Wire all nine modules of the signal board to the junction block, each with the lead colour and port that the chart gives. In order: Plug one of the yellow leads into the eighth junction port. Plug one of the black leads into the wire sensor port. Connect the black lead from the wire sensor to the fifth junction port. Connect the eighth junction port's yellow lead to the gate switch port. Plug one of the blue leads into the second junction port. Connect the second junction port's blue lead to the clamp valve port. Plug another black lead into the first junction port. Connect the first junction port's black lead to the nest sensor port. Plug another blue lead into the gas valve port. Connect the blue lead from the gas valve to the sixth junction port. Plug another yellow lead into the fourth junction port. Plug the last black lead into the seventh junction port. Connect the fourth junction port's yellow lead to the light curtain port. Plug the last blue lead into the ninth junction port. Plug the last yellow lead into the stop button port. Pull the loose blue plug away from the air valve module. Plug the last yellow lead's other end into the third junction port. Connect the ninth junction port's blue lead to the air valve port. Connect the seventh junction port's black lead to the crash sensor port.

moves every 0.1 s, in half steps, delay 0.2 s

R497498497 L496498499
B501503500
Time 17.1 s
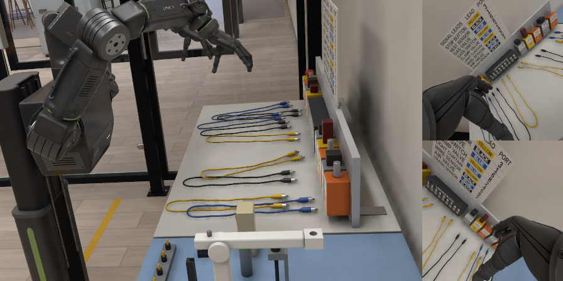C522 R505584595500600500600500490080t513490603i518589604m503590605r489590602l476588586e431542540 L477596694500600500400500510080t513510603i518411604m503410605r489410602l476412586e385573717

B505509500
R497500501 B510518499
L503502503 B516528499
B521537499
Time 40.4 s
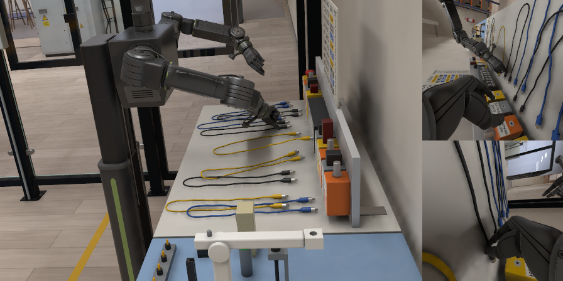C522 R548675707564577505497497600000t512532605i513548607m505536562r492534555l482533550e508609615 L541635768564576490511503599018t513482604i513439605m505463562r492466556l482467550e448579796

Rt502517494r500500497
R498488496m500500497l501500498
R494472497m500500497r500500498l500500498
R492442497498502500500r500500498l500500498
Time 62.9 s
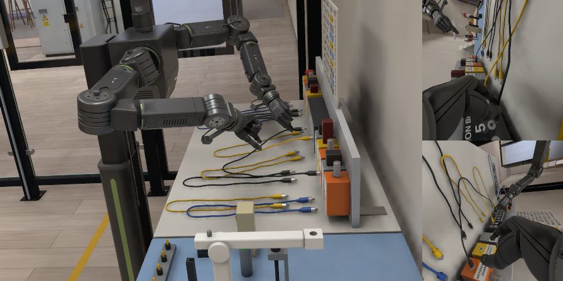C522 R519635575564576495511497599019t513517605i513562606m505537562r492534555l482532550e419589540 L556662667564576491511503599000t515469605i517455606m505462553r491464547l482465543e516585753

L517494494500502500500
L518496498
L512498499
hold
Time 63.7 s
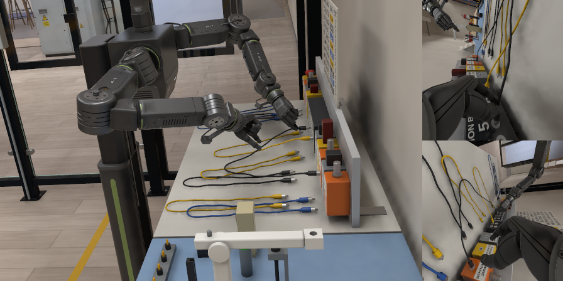C522 R519635575564576495511497599019t513517605i513562606m505537562r492534555l482532550e419589540 L559660665564576490513503599000t515469605i517455606m505462553r491464547l482465543e518584751

L508504501500456498500
L512504501500450498500
L514504498500448500500
L516502498500450500500e512518464
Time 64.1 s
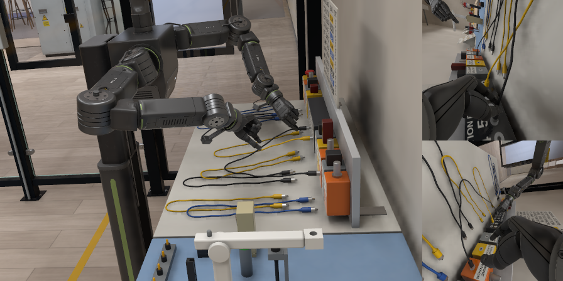C522 R519635575564576495511497599019t513517605i513562606m505537562r492534555l482532550e419589540 L560661665565576498500503600000t515469605i518455606m505462553r491464547l482465543e518585749

L522500500500464498500e511508469
L530498501
L532500502500490498500
L531500505500498498500
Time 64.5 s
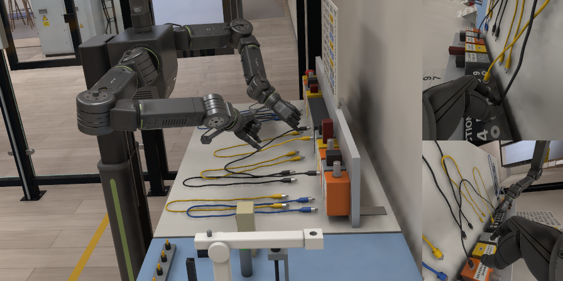C522 R519635575564576495511497599019t513517605i513562606m505537562r492534555l482532550e419589540 L561661665563577515474503597000t515470605i518456606m505462553r491464547l482465543e520588744

L521502506500514498500
L513500509500530498500
L507502511500542498500
L502502514500546498500
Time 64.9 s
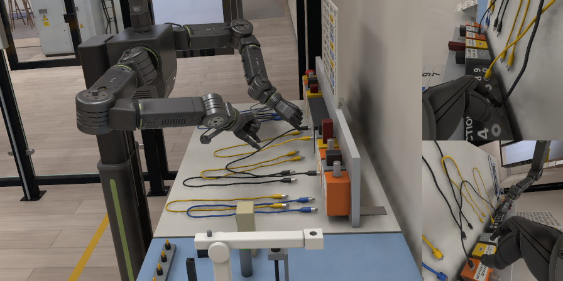C522 R518635576565576495511497599019t513517605i513562606m505537562r492534555l482532550e419588540 L562661665562577515473503596000t514473605i518459605m505462553r491464547l482465543e520588743

L499500512500548498500
L497500512500546498500
L499500510500534500500
L501500506500520500500
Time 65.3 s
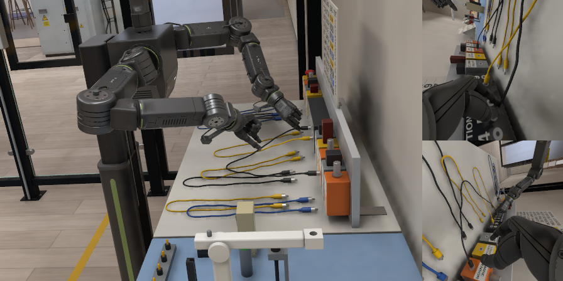C522 R519635575564576495511497599019t513517605i513562606m505537562r492534555l482532550e419588540 L562661666565576500496503600000t514472605i517458605m505462553r491464547l482465543e518586749

hold
hold
hold
L496500504t500483494
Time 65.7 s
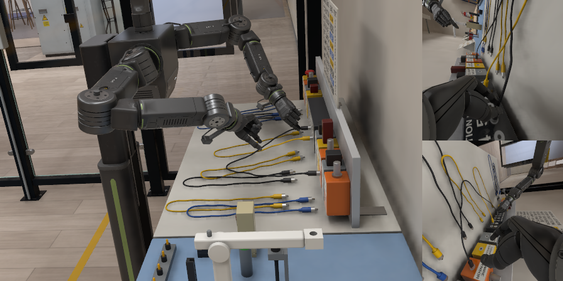C522 R519635575564576495511497599019t513517605i513562606m505537562r492534555l482532550e419588540 L562661666564576491511503599000t514471605i517457606m505462553r491464547l482465543e518585751

L492500505t499490497i498507497m500500502r500500501l500500501
L489496505t499502499i497494500m500500505r500501505l500501502
L483488506t498511500i496484500m500501508l501502506
L474470515500496500500t500513499i498483499r500501507l500502504
L465458530500492500500t500511500i498486499m500500504
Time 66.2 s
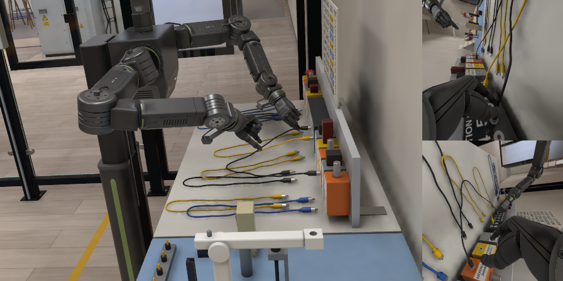C522 R519635575564576495511497599019t513517605i513562606m505537562r492534555l482532550e419588540 L561662666564576490511503599000t513470605i515455606m505462555r491465548l481465544e517585751

L466464558500478500500t500505500i499494500m500500502r500501503l500500501e472472553
L473480584498468502500l501500501e461488567
L480506595498462502500e459508567
L488526588500464502500i500501500l501500501
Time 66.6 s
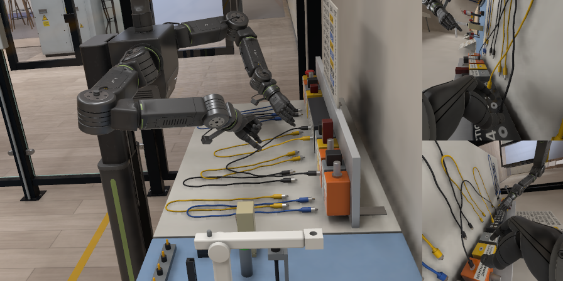C522 R519635575564576495511497599019t513517605i513562606m505537562r492534555l482532550e419588540 L557656670565576493507503600019t513483604i513438605m505463561r491466555l481467548e515581756

L493542563500474500500l500500501
L498548536l500500501
L500540516
L499526506
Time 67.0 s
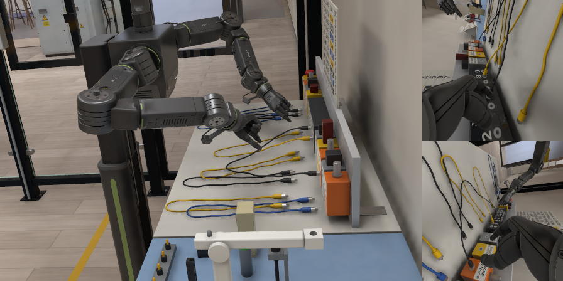C522 R519635576564576495511497599019t513517605i513562606m505537562r492534555l482532550e419588540 L554659685564577505488503599020t513483605i513438605m505463562r491466555l482467549e509583765

L498512502
hold
hold
hold
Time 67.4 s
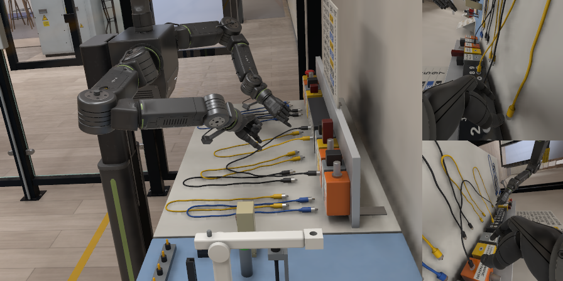C522 R519635575564576495511497599019t513517605i513562606m505537562r492534555l482532550e419588540 L554664686564576507485503599019t513483605i513439605m505463562r491466555l482467550e508588766

L500514502t500497500i500503500
L502526504500498500500t500494500i500505500
L504540504i500505500
L504544504t500495500i500506500
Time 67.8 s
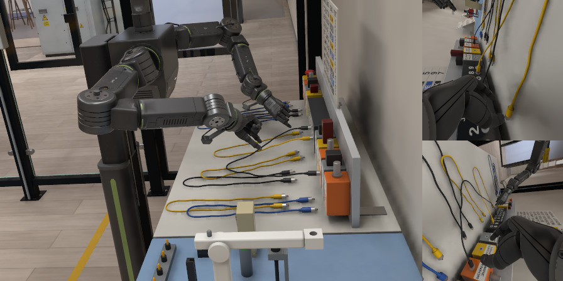C522 R519635575564576495511497599019t513517605i513562606m505537562r492534555l482532550e419588540 L555666687564576507485503599018t513482605i513440605m505463562r491466555l482467550e508589766

L504544504t500495500i500506500
L502538502t500496500i500506500
L498526502t500495500i501506500
Lt500495500i501506500
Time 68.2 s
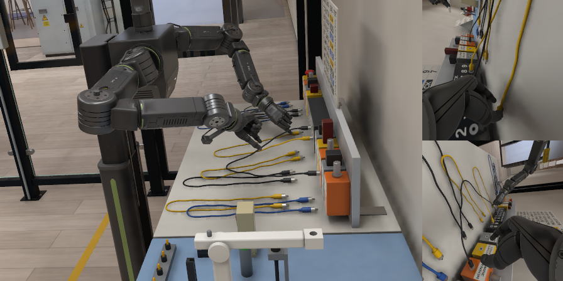C522 R519635575564576495511497599019t513517605i513562606m505537562r492534555l482532550e419588540 L556673687564577508484503599008t513475605i513447606m505463562r491466555l482467550e508594765

Lt500495500i501506500
Lt501495500i501506500
Lt501494500i501507499
Lt500494500i501508498
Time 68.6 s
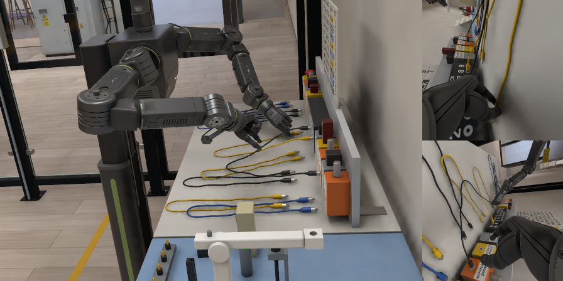C522 R519635575564576495511497599019t513517605i513562606m505537562r492534555l482532550e419588540 L556675687564576508484503599000t512470605i513452606m505463562r491466555l482467550e508597764

Lt500497499i500505499
Lt501491497i501511497
Lt502486495i503516494m500500497r500500498l500500498
Lt502482494i503518493l501500498
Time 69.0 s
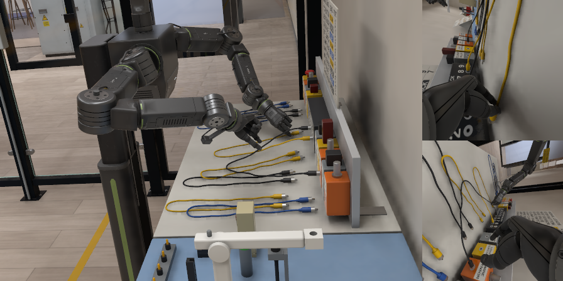C522 R519635575564576495511497599019t513517605i513562606m505537562r492534555l482532550e419588540 L555675687564576508484503599000t512469605i514454606m505463562r491466555l482467550e508597764

L498492502500502500500r500500497
L496474500500504500500t501485495i502516494m500500497l501499498
L493452507500508500500t501489496i501512496r500500498l500500498e499454512
L492428515500512500500t500489496m500500497r500500498l500500498
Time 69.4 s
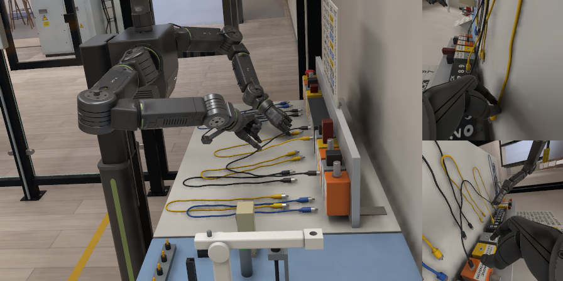C522 R519635575564576495511497599019t513517605i513562606m505537562r492534555l482532550e419588540 L556675687564576508485503599000t513469605i515456606m505463559r491467553l482467548e508597765

L495426541500516500500m500500497r500500498l500500498
L500442574500520500500r500499498
L507464602500522500500m500500499l500499499
L511484619500522502500m500500501
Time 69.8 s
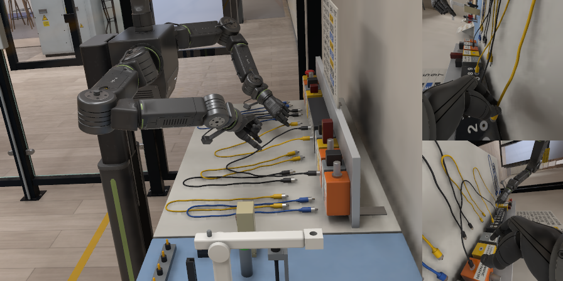C522 R519635575564576495511497599019t513517605i513562606m505537562r492534555l482532550e419588540 L555664690565576503492503600000t513469605i514456606m505463555r492467551l482466545e507588768

L514494625500522502500r500499500l500500501
L516498625500522500500
L520500604500518500500m500500501
L524502574500512500500
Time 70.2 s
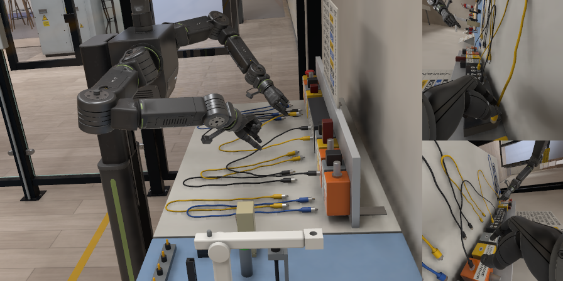C522 R519635576564576495511497599019t513517605i513562606m505537562r492534555l482532550e419588540 L557661708564577495504503600000t513469605i514456606m505463556r492465550l482466545e496582779

L525502541
L518502520
L511500509t500490497i501509497m500500499l501500499
hold
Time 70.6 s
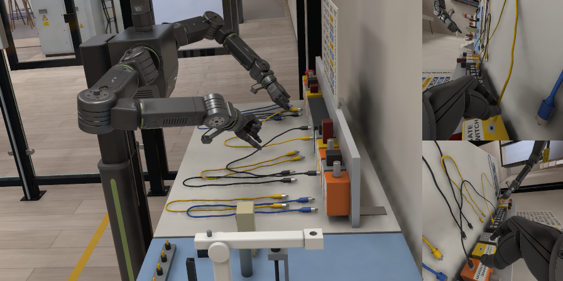C522 R519635576564576495511497599019t513517605i513562606m505537562r492534555l482532550e419588540 L561662720564577490511503599000t513469605i514456606m505463557r492465550l482466546e491583783

Lt501490497r500500499
hold
hold
L506498497
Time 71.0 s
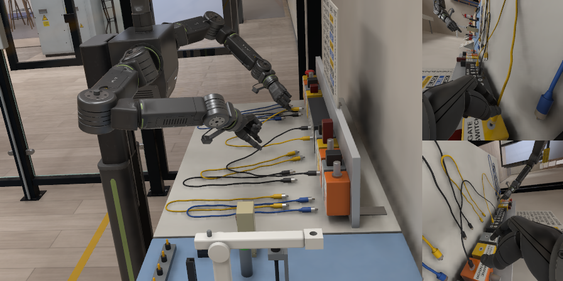C522 R519635576564576495511497599019t513517605i513562606m505537562r492534555l482532550e419588540 L562662720564577491511503599000t512469605i514456606m505463556r492465550l482466545e491583783

L512496497500502500500
L518496496
L520496496
hold
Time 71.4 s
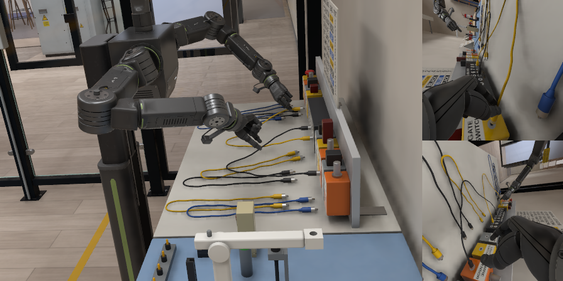C522 R519635576564576495511497599019t513517605i513562606m505537562r492534555l482532550e419588540 L563662720563577490511503599000t512469605i514456606m505463556r492465549l482466545e492583782

hold
Lt501489497i502510497
Lt501488496i502512496m500500499l500499500
Lt501486496i502513495m500499498r500499499l500499499
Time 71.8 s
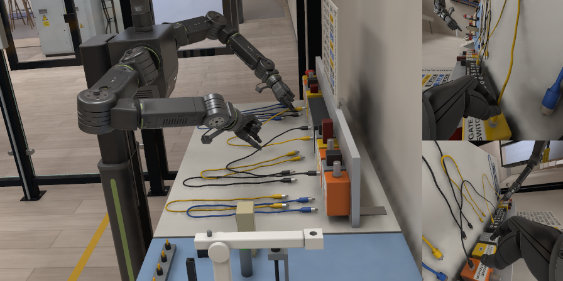C522 R519635576564576495511497599019t513517605i513562606m505537562r492534555l482532550e419588540 L565661720563577490512503599000t512469605i514456606m505463556r492465549l482466545e493583781

Lt501485495i502515494r500499498
L502498500500490498500t502483494i503516493
L504500498500476498500t502482493i503517493m500500499l500500499
L506500495500462500500t500488496i500511496
L508500495500454500500m500501501r500500501l500500501
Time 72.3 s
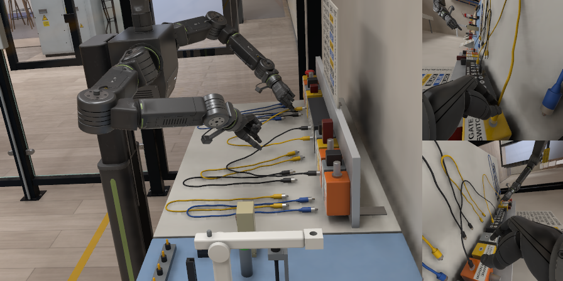C522 R519635576564576495511497599019t513517605i513562606m505537562r492534555l482532550e419588540 L565661719564577491510503599000t513469605i515456606m505462554r492464548l482465544e494583781

L511498495500452500500t501486496i502513495
L513498494500452498500t501485495i502514494
L518498496500458498500t502484495i503515494
L524498497t500482494i501516493m500499499r500500499l500500499
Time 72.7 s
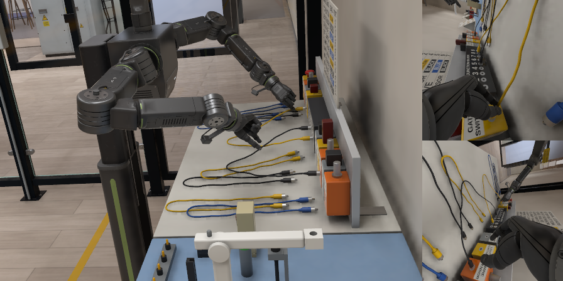C522 R519635575564576495511497599019t513517605i513562606m505537562r492534555l482532550e419588540 L566662719563577507485503599000t513470605i514457606m505463554r492464549l482465544e494583781

L526498497t498482493
L528498499i501516493
L520500502502506500500m500500499
L515500504502522498500r500499499
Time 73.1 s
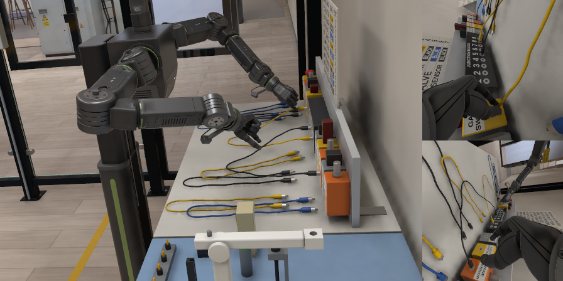C522 R518635576564576495511497599019t513517605i513562606m505537562r492534555l482532550e419588540 L567662719562577516471503596000t513471606i515458605m505462554r492464548l482465543e496584779

L507500509502536498500
L501500512500546498500
L497500512500550498500
L495500513500550500500
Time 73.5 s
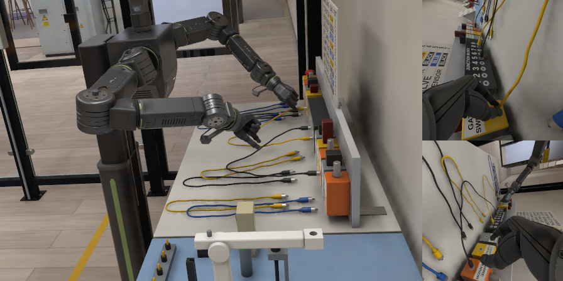C522 R518635575564576495511497599019t513517605i513562606m505537562r492534555l482532550e419588540 L568662719563577509483503598000t513472606i515460605m505462553r492464547l482465543e496583779

L497498510500542500500
hold
L498498504
hold
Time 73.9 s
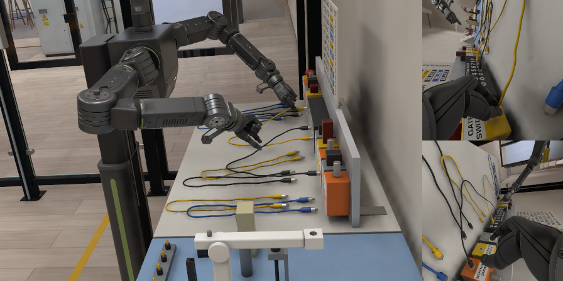C522 R519635575564576495512497599019t513517605i513562606m505537562r492534555l482532550e419588540 L567662719563577492508503600000t513472606i515460605m505462553r492464547l482465543e495583780

hold
L496498502t501480493i502513494
L492498503t500487496i500505498m500500502r500501501l500500501
L488496503t500501499i499491501m500501506r500501502l501502503
L484492504t500511499i498482501r500502507l501502506
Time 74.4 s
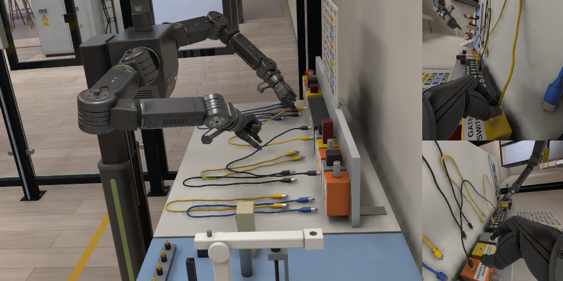C522 R519635575564576495511497599019t513517605i513562606m505537562r492534555l482532550e419588540 L567662720563577490511503599000t513471606i515459605m505462553r492464547l482465543e495583780

L470476505t500513499i498479500m500500505
L455460513i499485499m500500502
L433460532i500494499m500500502r500501502e430478544
L413476548500498500500t500501500m500500502r500500502l500500501e405496553
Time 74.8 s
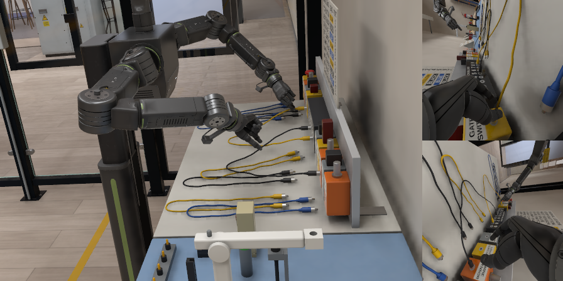C522 R519635576564576495511497599019t513517605i513562606m505537562r492534555l482532550e419588540 L565661720563577491511503599011t513478605i513444606m505463559r492466553l482467548e493581781

L406504557i500501500m500500503e397522554
L412528556e404534543
Re502502502 L438546541500498500500e436540525
L466550524e475534507
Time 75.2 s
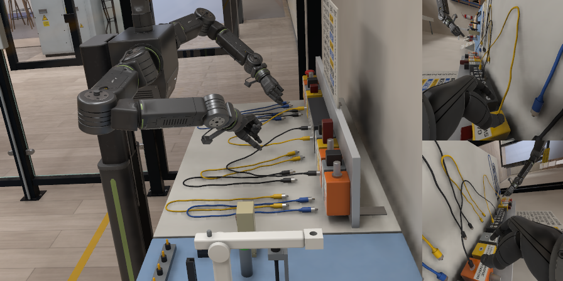C522 R519635575564576495511497599019t513517605i513562606m505537562r492534555l482532550e419589540 L553656726564576491511503599020t512483604i513438605m505463561r492466555l482467550e480580789

L487538510e498524498
L494524503e500516498
L496510500
L496504502
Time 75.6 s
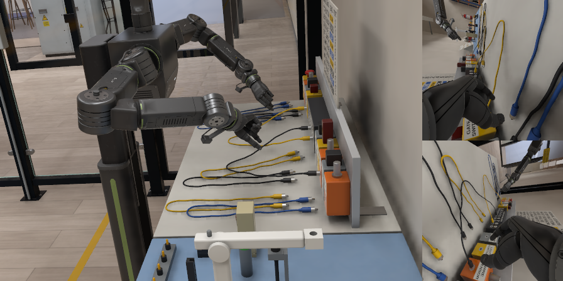C522 R519635576564576495511497599019t513517605i513562606m505537562r492534555l482532550e419589540 L545663732564576492510503599019t512483605i513439605m505463563r492466556l482467550e472585792

hold
hold
hold
hold
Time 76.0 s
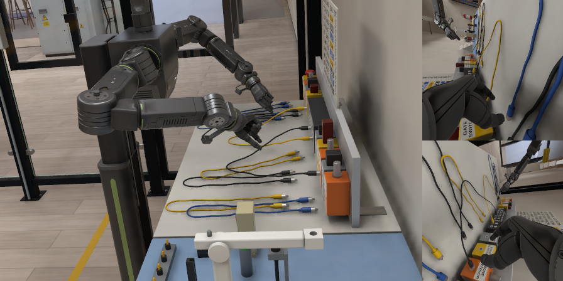C522 R519635576564576495511497599019t513517605i513562606m505537562r492534555l482532550e419589540 L545665732564576492510503599019t512483605i513439605m505463563r492466556l482467550e472586792

hold
hold
L498498498
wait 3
L500512498500502500500t500497500i500502500
